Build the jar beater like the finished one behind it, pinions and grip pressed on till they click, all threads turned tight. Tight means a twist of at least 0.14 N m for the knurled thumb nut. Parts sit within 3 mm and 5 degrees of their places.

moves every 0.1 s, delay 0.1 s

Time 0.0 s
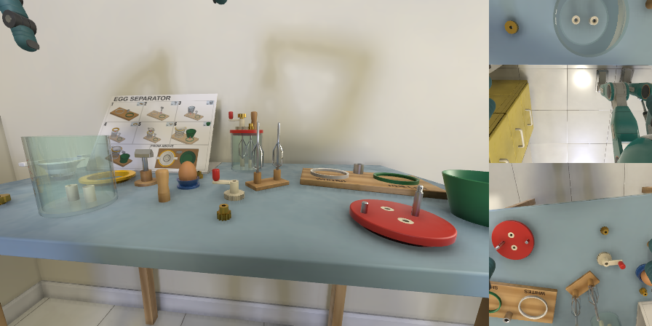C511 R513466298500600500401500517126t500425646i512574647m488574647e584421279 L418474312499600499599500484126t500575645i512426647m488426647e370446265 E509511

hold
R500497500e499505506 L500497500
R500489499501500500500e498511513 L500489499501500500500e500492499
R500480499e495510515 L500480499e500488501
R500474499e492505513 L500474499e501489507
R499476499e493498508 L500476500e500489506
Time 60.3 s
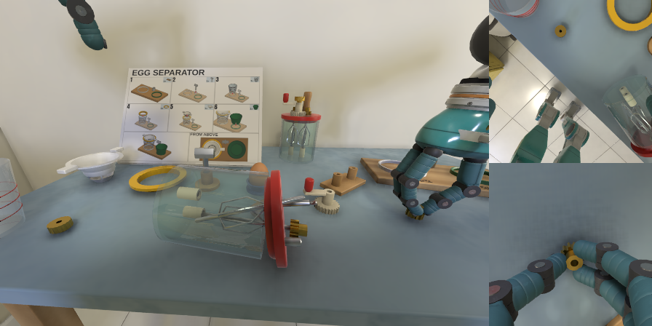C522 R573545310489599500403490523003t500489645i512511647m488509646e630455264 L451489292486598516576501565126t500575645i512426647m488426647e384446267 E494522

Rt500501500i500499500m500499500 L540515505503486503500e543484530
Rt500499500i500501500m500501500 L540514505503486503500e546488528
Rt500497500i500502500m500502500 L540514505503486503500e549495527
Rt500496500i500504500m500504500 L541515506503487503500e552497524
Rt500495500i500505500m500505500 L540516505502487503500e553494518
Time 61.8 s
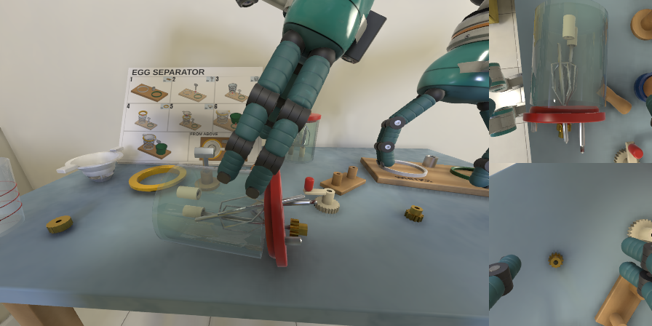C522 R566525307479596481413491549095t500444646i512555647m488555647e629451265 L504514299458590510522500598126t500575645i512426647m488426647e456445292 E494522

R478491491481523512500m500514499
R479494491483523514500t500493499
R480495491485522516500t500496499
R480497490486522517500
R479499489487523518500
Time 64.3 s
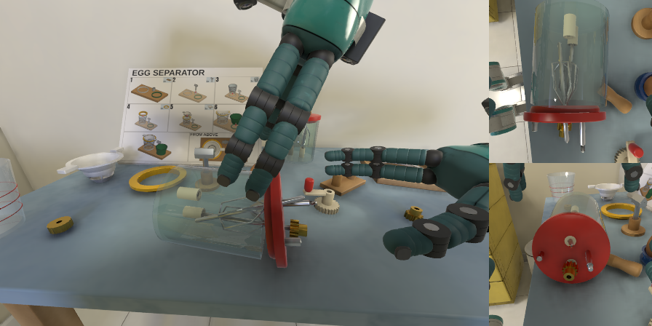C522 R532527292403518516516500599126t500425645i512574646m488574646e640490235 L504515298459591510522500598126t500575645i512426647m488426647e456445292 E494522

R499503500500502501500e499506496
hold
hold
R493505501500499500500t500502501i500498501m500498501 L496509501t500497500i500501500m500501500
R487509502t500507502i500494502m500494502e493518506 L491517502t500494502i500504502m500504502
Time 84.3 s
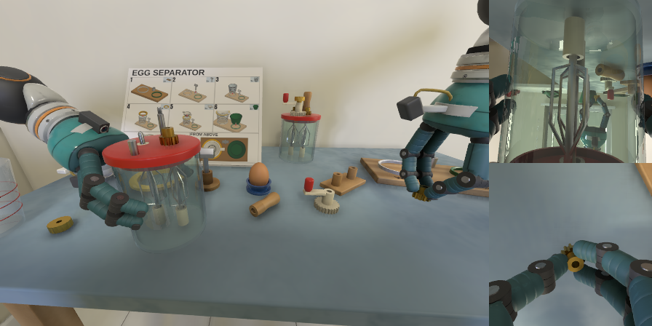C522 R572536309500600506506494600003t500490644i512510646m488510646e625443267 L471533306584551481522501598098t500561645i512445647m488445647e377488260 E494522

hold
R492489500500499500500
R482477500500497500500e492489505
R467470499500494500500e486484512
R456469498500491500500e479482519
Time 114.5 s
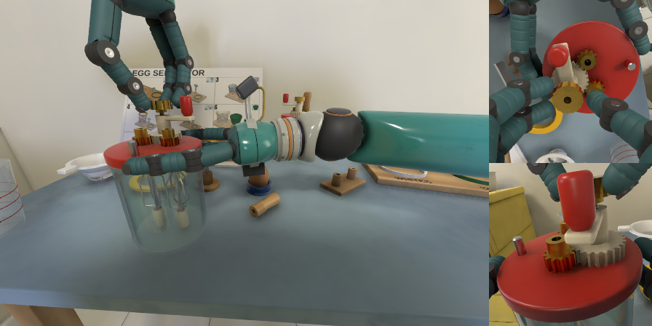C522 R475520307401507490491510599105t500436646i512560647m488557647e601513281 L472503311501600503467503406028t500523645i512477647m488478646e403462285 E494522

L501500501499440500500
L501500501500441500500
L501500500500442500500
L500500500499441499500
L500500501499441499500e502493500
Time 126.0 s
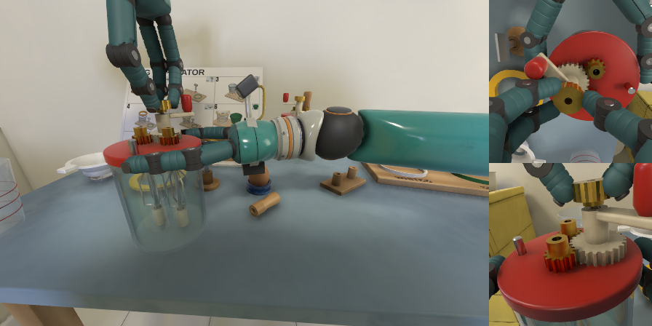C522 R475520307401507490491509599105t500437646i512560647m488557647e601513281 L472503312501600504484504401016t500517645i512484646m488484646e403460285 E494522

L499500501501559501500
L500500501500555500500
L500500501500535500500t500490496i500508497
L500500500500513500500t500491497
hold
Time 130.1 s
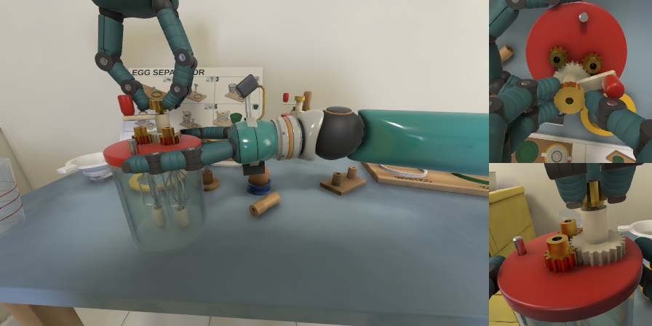C522 R475520307401507490490509599105t500437646i512560647m488557647e601513281 L472503312503600500400503498019t500520646i512483646m488484647e402446282 E494522

L500500501500547500500t500485494i500509497m500510496
L500500501501557500500i500510496m500510496
L501500501501559500500t500491497i500507498m500507498
L501500500501559501500
L501500500501559501500t500490497
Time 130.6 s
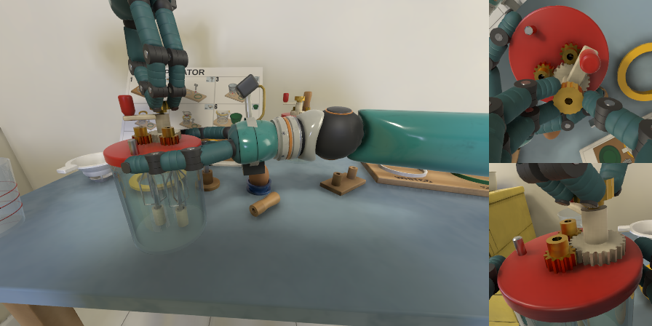C522 R475520307401507490491509599105t500437646i512560647m488557647e601513281 L472503312502600497437504577016t500518645i512484646m488485646e403450283 E494522

L501500500501559500500t500490497
L501500500501559500500e505502503
L501500500501559501500t500489495i500508497m500508497
L501500500501559501500t500490496m500507497
L501500499500559500500t500488495m500508497
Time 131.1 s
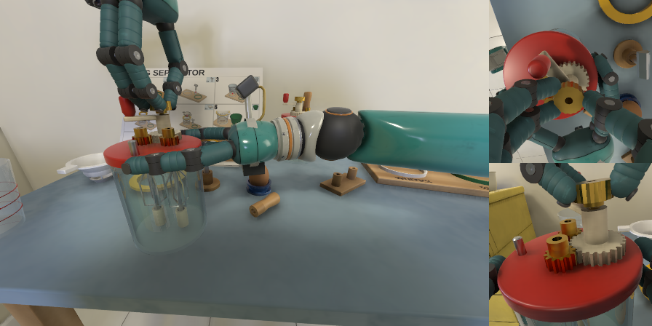C522 R475520307401507490491509599105t500437646i512560647m488557647e601513281 L473503312498600497541503591016t500518645i512484646m488485646e405453285 E494522

L501500499501559500500t500490497i500507498m500506498
L500500499501559500500
L500500499501559500500
L500500499501559500500t500490496
L500500499501560501500
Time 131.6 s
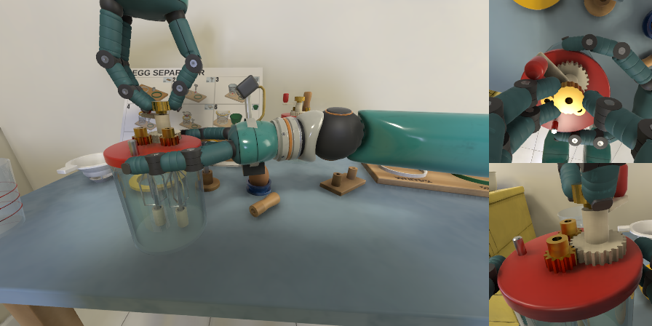C522 R475520307401507490491509599105t500437646i512560647m488557647e601513281 L473503312497600500600503504016t500518646i512484646m488485646e406456286 E494522

L500500499501559501500
L500500499501559500500e496502498
L499500499500559500500
L499500499501559500500
L499500500501559500500i500508497m500508497
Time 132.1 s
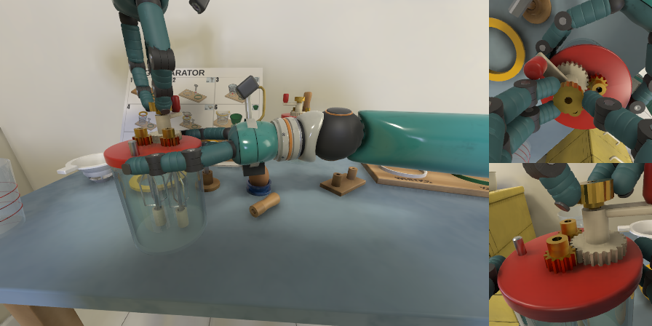C522 R475520307401507490491509599105t500437646i512560647m488557647e601513281 L473504312498600503549504413016t500517645i512483646m488485646e405459286 E494522

L499500500501560501500
L499500500501560501500
L499500500501559500500
L499500501500559500500
L500500501501556501500
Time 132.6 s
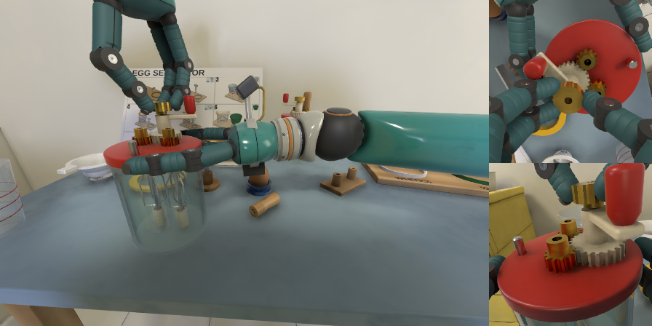C522 R475520307401507490491509599105t500437646i512560647m488557647e601513281 L472504312502600503444504418016t500517645i512483646m488485646e403462285 E494522

L500500500501535500500t500489496i500509497
L500500500500512500500t500488495i500510497m500509497
Lt500491497i500507498m500507498
hold
Lt500493497i500506498m500505498
Lt500498499i500502499m500502499
Lt500501500i500499500m500499500
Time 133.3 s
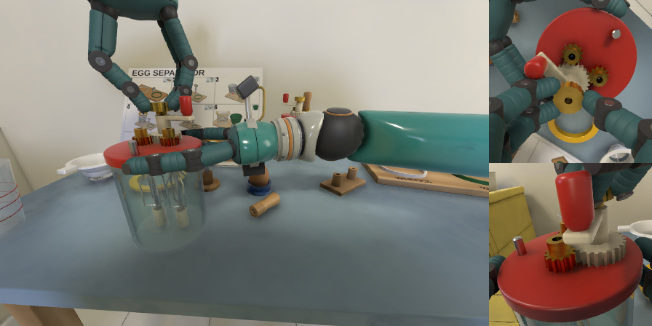C522 R475520307401507490491509599105t500437646i512560647m488557647e601513281 L472504312503600502415504448016t500518645i512483646m488485646e403464285 E494522

Lt500502500i500498500m500498500
L500500500500496500500t500503500i500497500m500497500
L501500499500476500500t500504500i500496500m500496500e500494500
L501500499499454500500t500504500i500496500m500494500
L501500499499443500500
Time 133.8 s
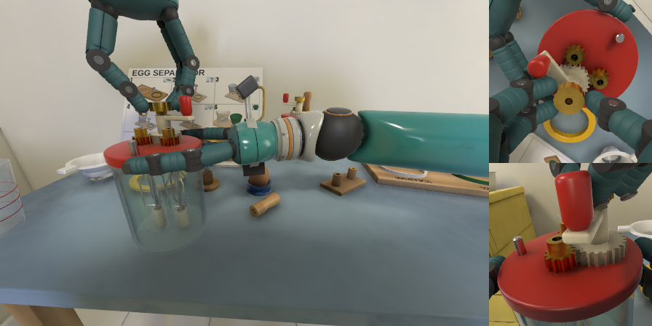C522 R475520307401507490491509599105t500437646i512560647m488557647e601513281 L472503312503600503424504436023t500521645i512480647m488481647e403463285 E494522

L501499500499441499500m500497500
L501500500499441499500i500499500
L501501501499441500500
L501500501499441500500e504492501
L501500501500441500500
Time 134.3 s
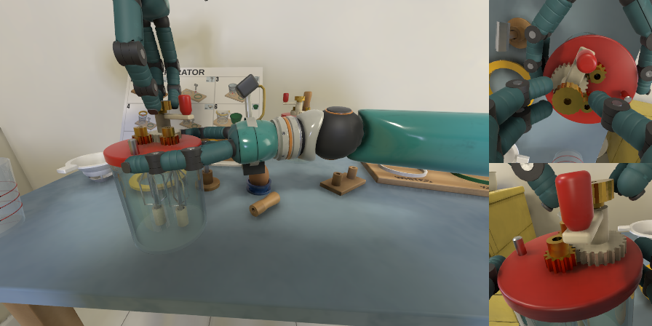C522 R475520307401507490491509599105t500437646i512560647m488557647e601513281 L473503312499600503521503402030t500524645i512477647m488477647e404460286 E494522

L500500501500440500500
L500501501499440499500
L500500501499441499500
L500500501499441500500
L500500501499441500500e500492499
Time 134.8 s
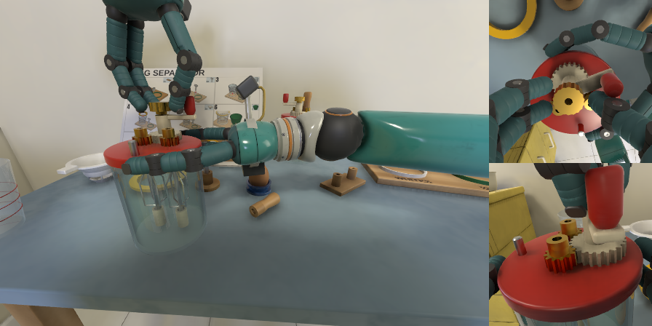C522 R475520307401507490491509599105t500437646i512560647m488557647e601513281 L473504312497600501597503476030t500524645i512477647m488477647e406458286 E494522

L500500501499441500500
L499499501499441500500
L499500501499441500500
L499500500500441499500
L499500500500441499500
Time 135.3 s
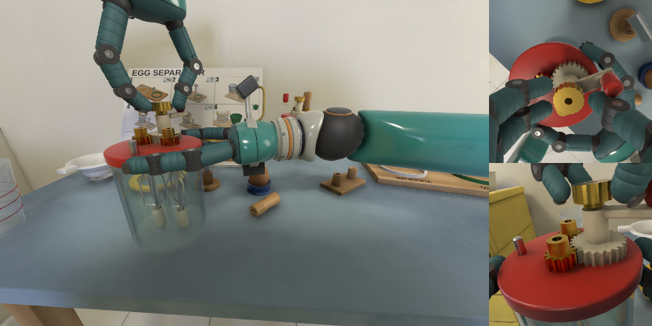C522 R475520307401507490491509599105t500437646i512560647m488557647e601513281 L473503312498600497565504576030t500524645i512477647m488477647e406454286 E494522

L499500500499441500500e496492496
L499500500499440500500
L499499500499440500500
L499501499499441499500
L499500499499441499500
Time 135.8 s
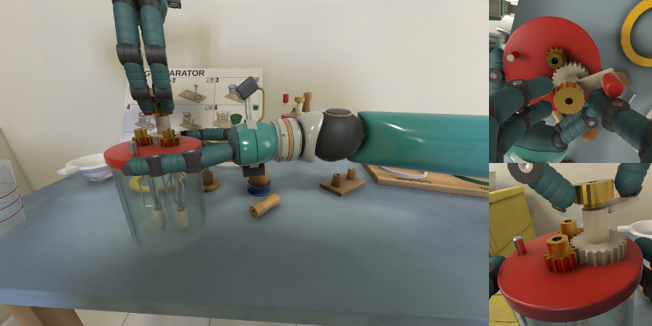C522 R475521307401507490491509599105t500437646i512560647m488558647e601513281 L472504312501600497461503592030t500524645i512477647m488477647e404451284 E494522

L499500499499441500500t500496500i500504500m500504500
L500499499499442500500t500495500i500505500m500505500e498489496
L500500499499445500500t500495500i500505500m500505500
L500500499500465500500t500495500i500505500m500505500
Lt500501500i500505500m500505500
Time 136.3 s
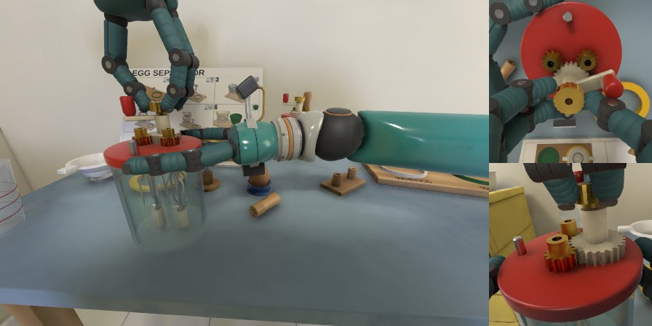C522 R475520307401507490491509599105t500437646i512560647m488558647e601513281 L472504312503600500400503509022t500520645i512481647m488481647e402447282 E494522

L500500500500498499500t500496499i500503499m500504499
Lt500484494i500510496m500511496
Lt500474488i500517493m500518492
L500499500500504500500t500473485i500519491m500521490
L501499501500523501500t500478489i500516493m500519492
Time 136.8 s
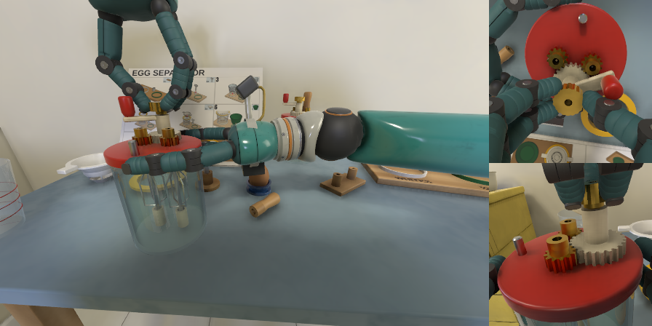C522 R475520307401507490491509599105t500437646i512560647m488558647e601513281 L472504312504600500400504497015t500517645i512485646m488483647e402447282 E494522

L501499501501543501500t500481492i500514495m500517494
L501499501501553500500m500517493
L500500501501555500500
L501500501501555500500i500513495
L501500501501554501500t500480491
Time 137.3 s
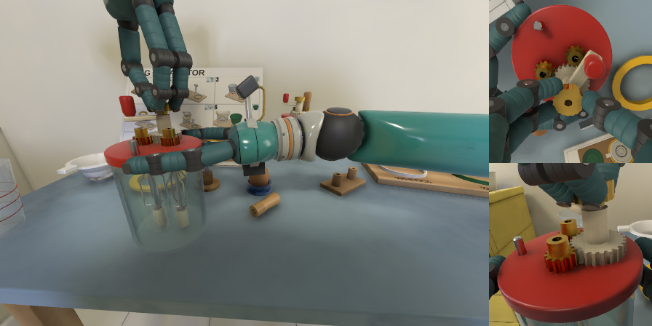C522 R475520307401507490491510599105t500437646i512560647m488558647e601513281 L472504312503600498425503566015t500517645i512486646m488483647e402450283 E494522

L501500500501555501500e504503503
L501500500500555500500t500478489i500515493m500518492
L501500500500555500500t500479490i500514494m500517493
L501500500501554500500t500476488i500516493m500519492
L502500499501555500500t500474487i500518493m500521491
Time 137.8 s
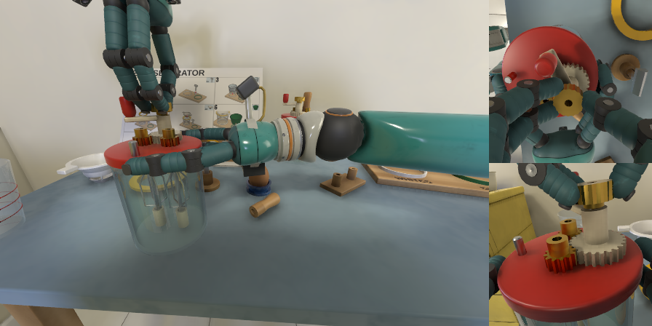C522 R475520307401507490491509599105t500437646i512560647m488558647e601513281 L472504312500600496517504599015t500517645i512486646m488484646e405453285 E494522

L501500499501555501500t500479490i500513495m500517493
L501500499501555501500t500478489i500514494m500518492
L501500498501554500500t500475487i500517493m500520491
L501500498501554500500t500472485i500519492m500522490e499501500
L500500498501555500500
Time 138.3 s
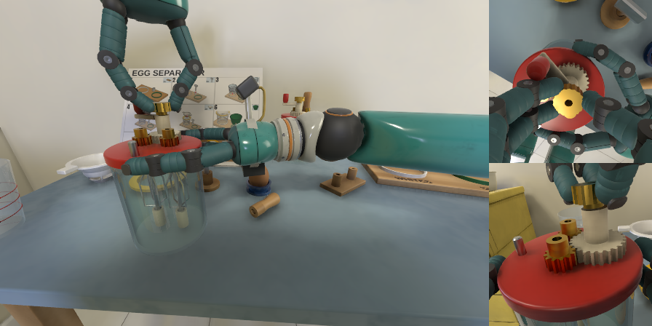C522 R475520307401507490491509599105t500437646i512560647m488558647e601513281 L473504312497600499593503537015t500517645i512486646m488484646e406457286 E494522

L500500498501555500500t500473486
L500500498500555500500
L500500499500555501500
L499500499501554501500
L499500499501555500500t500475487i500517493m500521491
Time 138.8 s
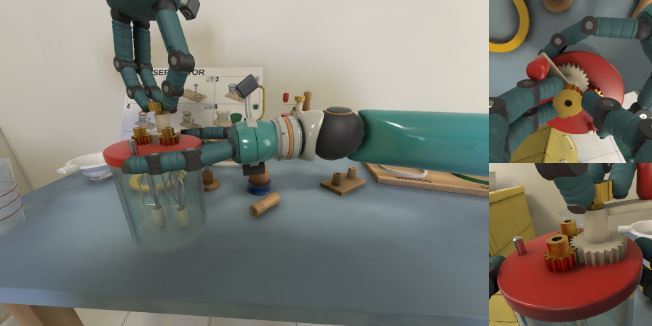C522 R475520307401507490491509599105t500437646i512560647m488557647e601513281 L473504312497600502580504440014t500516645i512486646m488484646e406458286 E494522

L499500499501551500500t500481491i500512495m500516493
L499500499500532500500
Lt500479490i500514494m500517493
Lt500477489i500516493m500520492
L499500500500500500500t500474487i500519492m500522491
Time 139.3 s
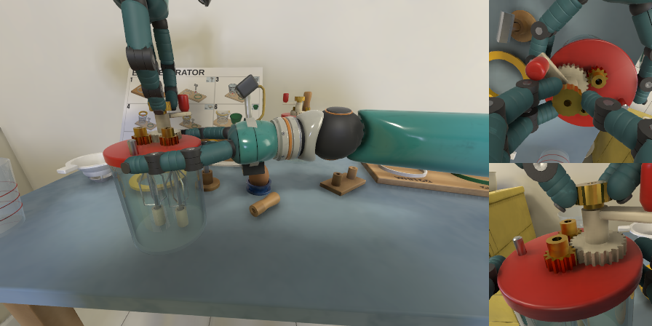C522 R475520307401507490491509599105t500437646i512560647m488558647e601513281 L473504312499600504523504403015t500517645i512485646m488483646e404460286 E494522

L499500500500502500500t500473486m500523490
L499500500500509500500i500519492
L499500500500515500500
L499499500500512500500
hold
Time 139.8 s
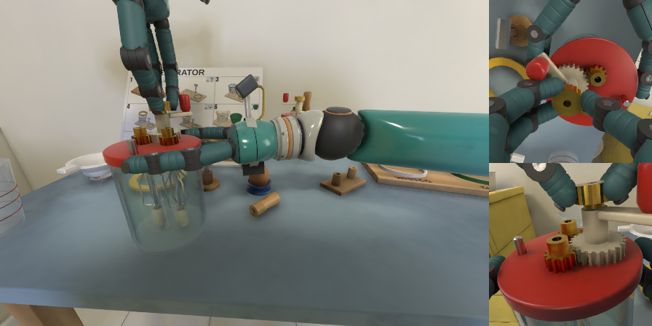C522 R475520307401507490491510599105t500437646i512560647m488558647e601513281 L473504312500600503511503401014t500516645i512486646m488483646e404461286 E494522

hold
Lt500479490i500514494m500518493
Lt500493497i500505498m500506498
Lt500501500i500499500m500499500
Lt500502500i500498500m500498500
Lt500503500i500497500m500497500
Lt500503500i500496500m500496500
